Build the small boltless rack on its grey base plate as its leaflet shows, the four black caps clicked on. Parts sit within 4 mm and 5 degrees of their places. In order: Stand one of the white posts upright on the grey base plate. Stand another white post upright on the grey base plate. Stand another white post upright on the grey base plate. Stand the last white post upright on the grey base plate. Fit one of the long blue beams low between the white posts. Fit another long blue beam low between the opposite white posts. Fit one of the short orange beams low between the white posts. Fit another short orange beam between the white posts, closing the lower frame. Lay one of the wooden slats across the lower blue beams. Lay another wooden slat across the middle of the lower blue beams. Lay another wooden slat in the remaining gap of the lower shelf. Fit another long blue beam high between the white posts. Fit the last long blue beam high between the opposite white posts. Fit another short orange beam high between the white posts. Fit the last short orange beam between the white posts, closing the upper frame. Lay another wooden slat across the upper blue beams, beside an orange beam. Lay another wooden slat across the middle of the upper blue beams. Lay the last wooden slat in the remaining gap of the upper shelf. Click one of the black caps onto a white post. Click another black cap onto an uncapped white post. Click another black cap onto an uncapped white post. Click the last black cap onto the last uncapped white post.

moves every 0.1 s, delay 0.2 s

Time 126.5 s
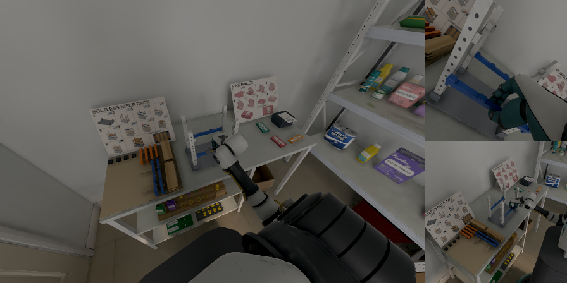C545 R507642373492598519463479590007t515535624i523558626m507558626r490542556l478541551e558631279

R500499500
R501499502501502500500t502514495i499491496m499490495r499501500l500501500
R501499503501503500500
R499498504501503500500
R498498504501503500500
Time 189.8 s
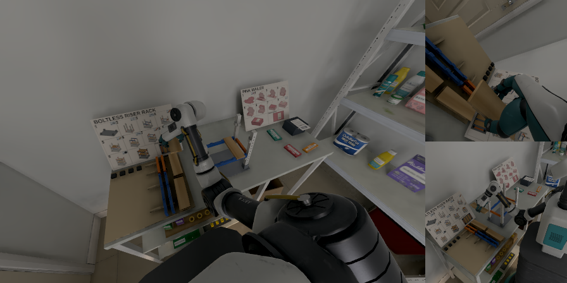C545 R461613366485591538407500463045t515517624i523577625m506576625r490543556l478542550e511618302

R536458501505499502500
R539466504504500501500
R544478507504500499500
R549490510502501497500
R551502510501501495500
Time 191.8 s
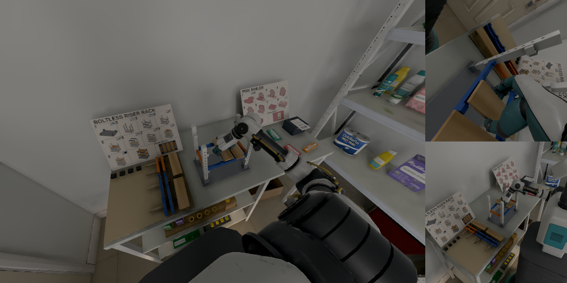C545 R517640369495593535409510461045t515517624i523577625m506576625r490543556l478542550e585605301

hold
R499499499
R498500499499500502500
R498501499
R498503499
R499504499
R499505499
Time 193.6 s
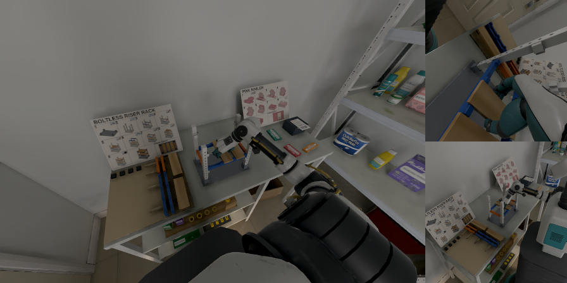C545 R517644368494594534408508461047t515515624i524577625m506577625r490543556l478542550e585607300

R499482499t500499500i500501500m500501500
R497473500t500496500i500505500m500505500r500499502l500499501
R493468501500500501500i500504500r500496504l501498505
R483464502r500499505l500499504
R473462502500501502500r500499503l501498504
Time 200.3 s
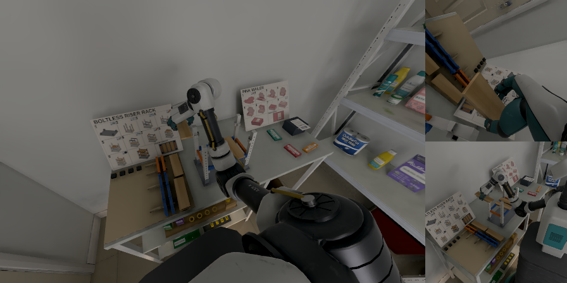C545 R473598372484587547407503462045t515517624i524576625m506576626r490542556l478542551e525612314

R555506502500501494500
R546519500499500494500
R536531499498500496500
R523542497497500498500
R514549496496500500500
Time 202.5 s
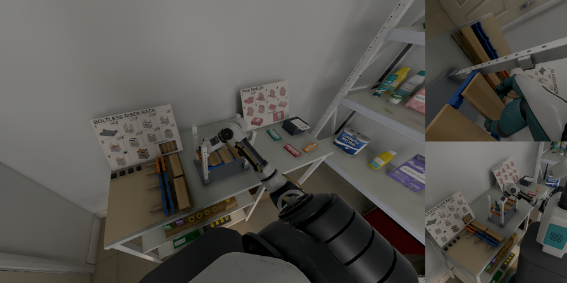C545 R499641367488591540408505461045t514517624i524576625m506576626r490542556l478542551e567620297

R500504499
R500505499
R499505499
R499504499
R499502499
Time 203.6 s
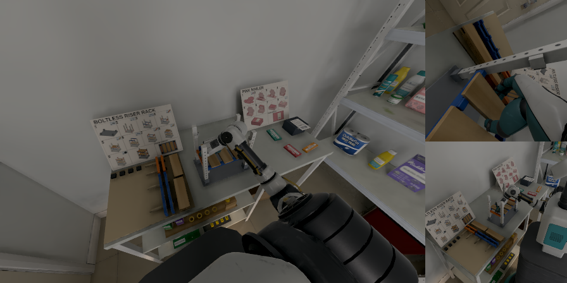C545 R499644366488591541408505461045t514517624i523576625m506576626r490542556l478542551e567621296

R500497498t500497500i500503500m500503500r500499500
R499491499t500496500i500505500m500505500
R499485499
R499480500i500502500r500499502l500499502
R499480500t501508500i500494500m500493500r500498510l501497509
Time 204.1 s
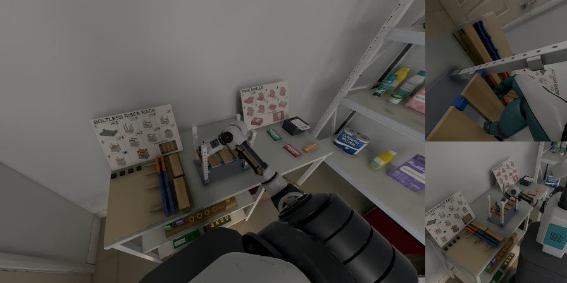C545 R499642366488590541408505461054t514512624i524581625m506581626r490542556l478542551e568620297

R498480503500501500500t501513500i500488500m500487500
R497480507499502500500t501512500i500488500m500487500
R496476509499503500500t500511500i500488500
R494472507498503500500t500503500i500495500m500494499
R490466501498503499500t500503500i500496500
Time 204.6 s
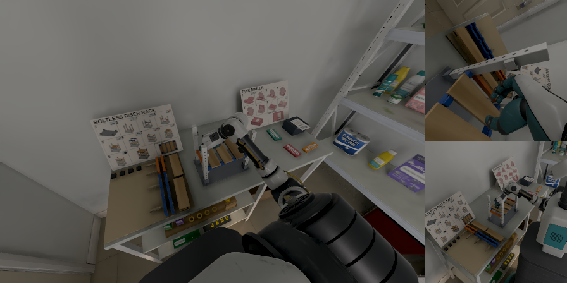C545 R499633369489591540407505463028t515525625i524568625m506568626r490540566l479539560e567617302

R486463494497503499500t500501499m500498499
R476463489496504499500t501509498i499495499m500496499r500501498l500500499
R468467487494504499500t500504499i500498499m500499500r500501500
R461472488494504500500t501510498i499495499m500496499r500500498l500501498
R463477491494504500500t500499500i500500501m500500501r500500501l500500501
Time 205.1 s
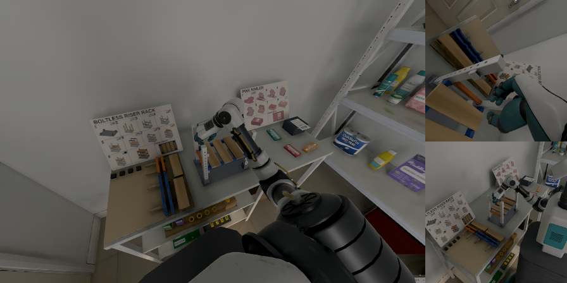C545 R491617366492593536405504468015t516532623i523562625m506563624r490541565l479539559e552617308

R475486495496503500500t500506499i500497500m500496499r500500499l500500499
Rt499494502i501504501m500503501r500500501l500500501
Rr500500501
Rm500503501
Ri500501500
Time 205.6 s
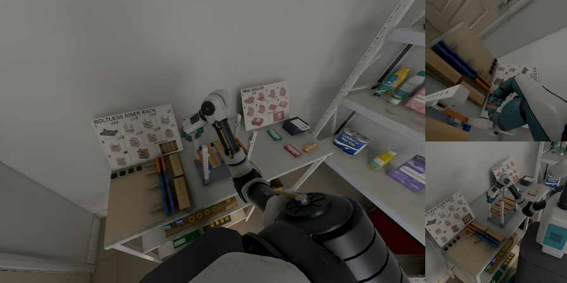C545 R481611364493595530404502471016t515532624i524563626m506563625r490540565l478539559e536617310

hold
hold
R498499498
hold
R499499498
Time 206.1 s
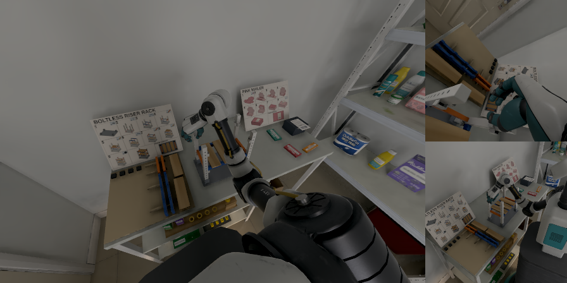C545 R481611364493595530404502471019t515530624i524564626m506564625r490540566l478539559e535618309

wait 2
B498500504
B491500516
B480500533
B470500550
B463500562
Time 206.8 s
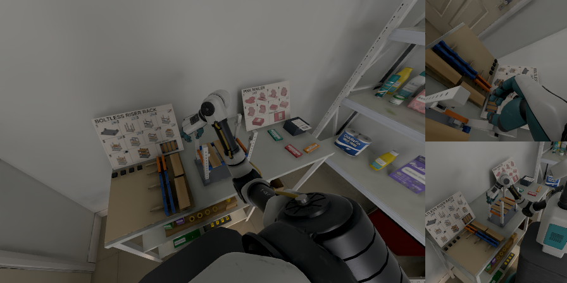C546 R481612363493595530404502471019t515530624i524564626m506564625r490540566l478539559e536618307

B460500568
B459500569
B461500567
B467500557
B476500542
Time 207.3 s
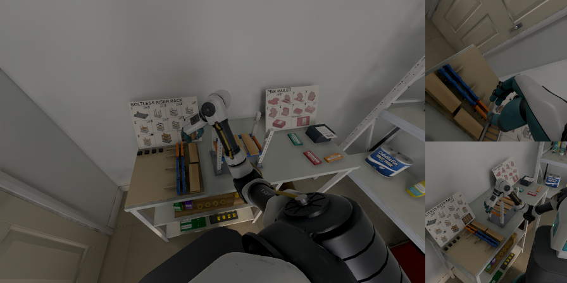C545 R481611364493595531404502471019t515530624i524564626m506564625r490540566l478539559e535618310

B486500525
hold
hold
hold
hold
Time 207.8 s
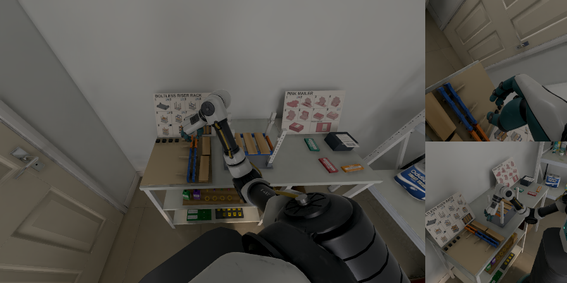C545 R481612364493595530404502471019t515530624i524564626m506564625r490540566l478539559e534618310

hold
hold
R497510501497503499500
R491523507494505497500
R486537510491508495500
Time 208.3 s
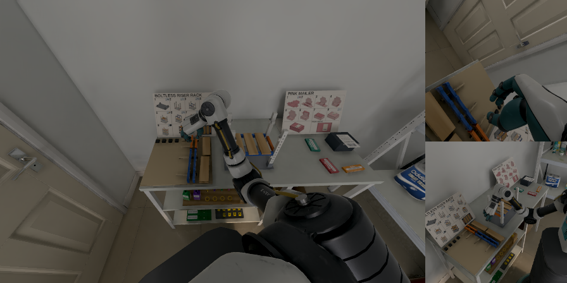C545 R481612364493595530404502472019t515530624i524564626m506564625r490540566l478539559e534618309

R484542511490509493500
R483547510489511492500
R482549509489511492500
R482549506491510492500
R483549504492509491500
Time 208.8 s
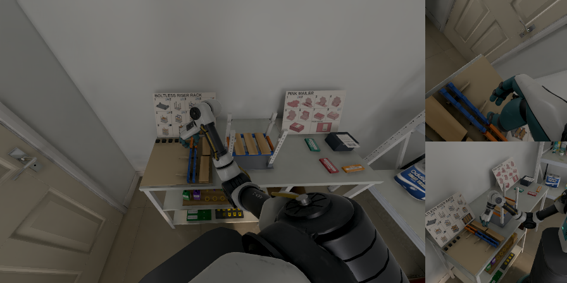C545 R475631368506599514402508484019t515530624i524564626m506564625r490540566l478539559e521619305

R486546502494508492500
R490541501496506494500
R494534500498503497500
R498527500
R499515499
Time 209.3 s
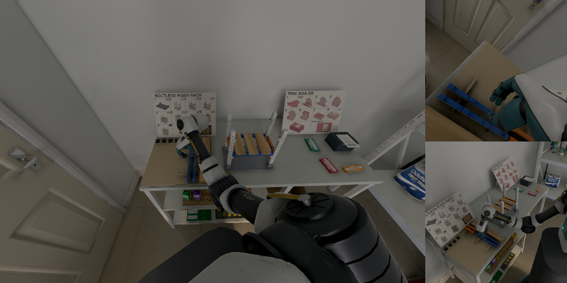C545 R469655370519598501402519496019t515530624i524564626m506564625r490540566l478539559e513618302

hold
hold
hold
R500498499
hold
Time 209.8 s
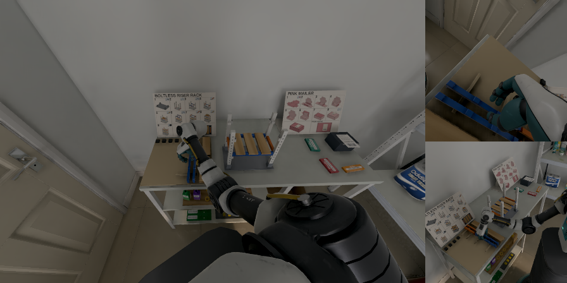C545 R469659370519598501402519496019t515530624i524564626m506564625r490540566l478539559e513618302

hold
R501498500
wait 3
R498501498500501500500
R496504498
R497508497
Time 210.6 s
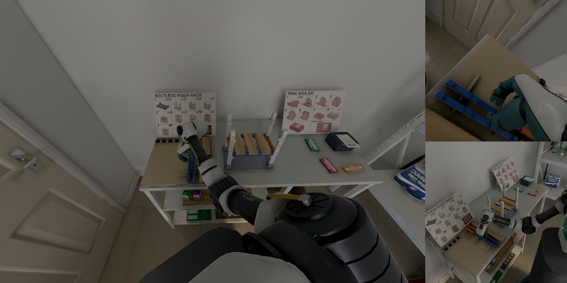C545 R469659370519598501402519496019t515530624i524564626m506564625r490540566l478539559e513618302

R498510498
R499513499
R500514499
R500514499
R500512498t500506500i500494500m500495500
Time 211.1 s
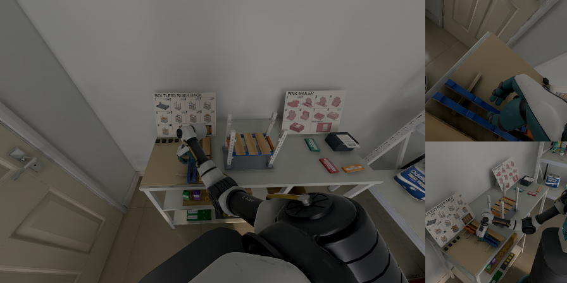C545 R468666370519598501402519497019t515530624i524564626m506564625r490540566l478539559e513619301

R500508498500500500500
R500504498t500506500i500494500m500495500
R499501499t500499500i500498500m500495500
Rt500504498i499497499m500499499
Rt501512496i499495498m500497498r500500498l501500499
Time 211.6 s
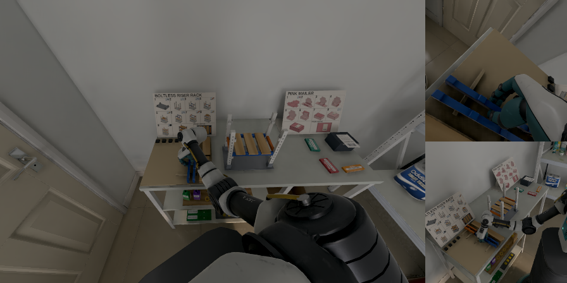C545 R468669370519598500402519496010t515533625i524558626m506558626r490540566l478539559e513619301

Rt502519494i499493497m499495497r500500497l501500497
Rt502519494i499492497m499493497r500500497
R500497498t502517494i498491497r500500497l501500497
R500488498r500500497
R500477499r500500497l500500498
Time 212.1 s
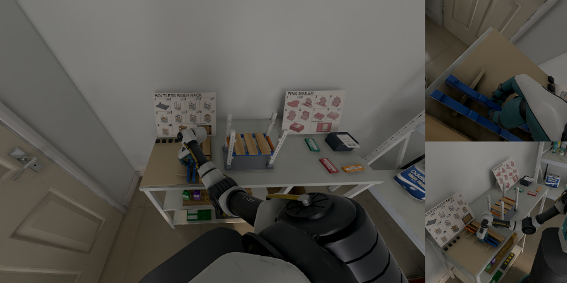C545 R468669370519598500402519496007t515536624i524558626m506558625r490540562l479539556e513619301

R501466501500501500500r500500497l500500498
R504461504501503500500
R511457512502508501500r500501497l500501498
R519454521503514503500
R526454528504518504500
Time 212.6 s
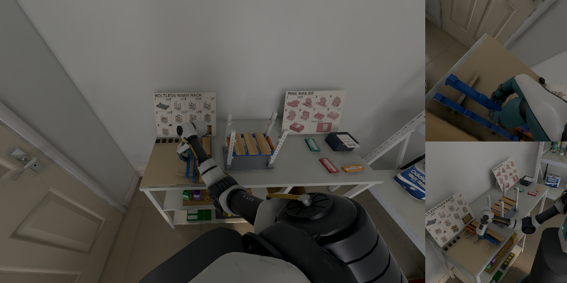C545 R470655372518598501402518501007t515536624i524558626m506558625r490540558l479540553e514618303

R529455529504520504500m500492496r499501499l500501499
R530455529504520504500
R531455529504521505500
R531456528505521505500r500502499l500501499
R532457526505521505500
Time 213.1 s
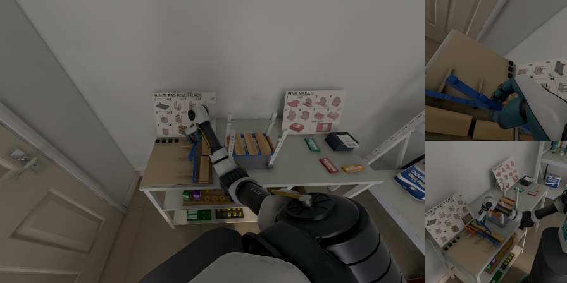C545 R483635386512599502406511532007t515536624i524558626m507558625r490542556l478541551e525614311

R532457525505520505500
R534456524505520505500
R534457523506520506500
R535458521506520506500
R536461519505520506500
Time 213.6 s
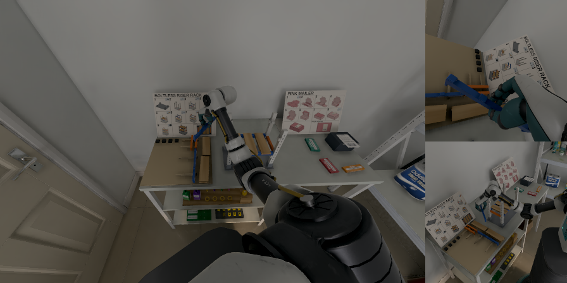C545 R498615399504600507422499562007t515536624i524558626m507558625r490543556l478542551e538609318

R536463517505519506500
R537467515504519505500
R538472513504518505500
R541479512504519504500
R544485511503519504500
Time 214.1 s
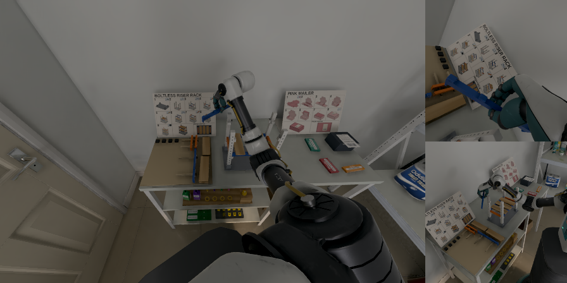C545 R517599409498599515448486584007t515536624i524558626m507558625r490543556l478542551e552602322

R548492511503520504500
R551497510503521504500
R553503508502521504500
R552506505502520503500t501515495
R548514500501518502500
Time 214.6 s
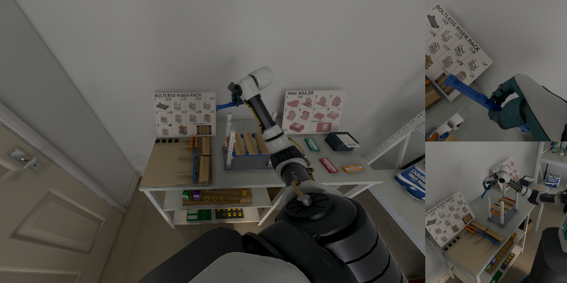C545 R540597414497598519480480596007t515536624i524558626m507558625r490543556l478542551e570598319

R539521494501514501500
R524526489500509500500
R511524488
R501516491
hold
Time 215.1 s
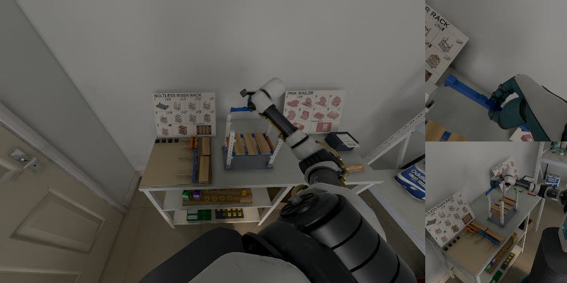C545 R554608412499598521496479598007t515536624i523558626m507558625r490543556l478542551e588593310

hold
hold
hold
R500499499
R501500498501500502500
R501500497501499502500
